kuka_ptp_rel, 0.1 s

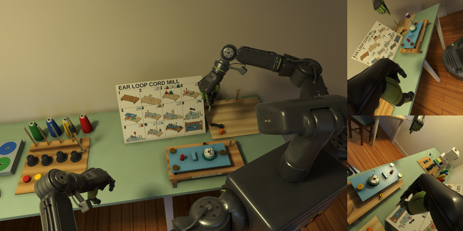R joints 103 35 -94 79 130 -76 -52, 496 -102 1030, -7 -3 -100, -7 100 -2, 0, tips 14 39 124, 17 51 126, 6 45 62, -10 43 56, -22 42 51. L joints 77 99 -69 102 127 -80 -62, 332 432 996, -1 -1 -100, -40 92 0, 25, tips 15 -19 125, 15 -74 125, 7 -44 74, -10 -40 66, -21 -39 60. Torso joints 379. Base. Camera -144 405 1770, 63 -32 -71, -48 -88 -3

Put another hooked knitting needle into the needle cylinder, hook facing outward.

R: PTP_REL {A1 -0.90, A2 -3.20, A3 1.05, A4 -0.68, A5 1.47, A6 -4.84, A7 -4.93}
R: GRIP(0.2)
R: SET_thumb({thumb_x 1.3, thumb_y 0.2, thumb_z 0.0})
L: PTP_REL {A1 -0.06, A2 0.04, A3 -0.11, A4 0.06, A5 -0.01, A6 0.16, A7 -0.09}
L: GRIP(24.7)
SET_torso({t1 0.9})
